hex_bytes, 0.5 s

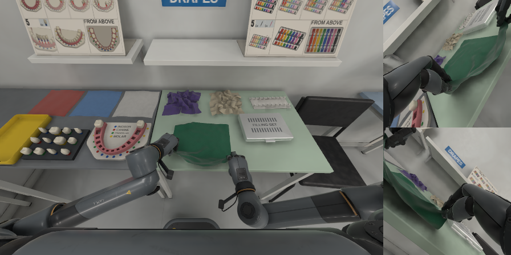R 167 565 266, 6 71 70, -12 -69 71, 0, tips 15 39 125, 24 52 125, 6 49 125, -14 43 56. L -80 546 300, 2 97 22, -45 21 -87, 0, tips 15 -39 125, 24 -52 125, 6 -53 126, -14 -43 56. Base. Head 0 52. Camera 1421, 0 79 61, 100 0 0

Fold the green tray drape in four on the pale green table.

75CAE088CA7383584AFFF800800800800800800800800800800800800703599746710851731FFF800800800800800800800800800800800800800800800800800
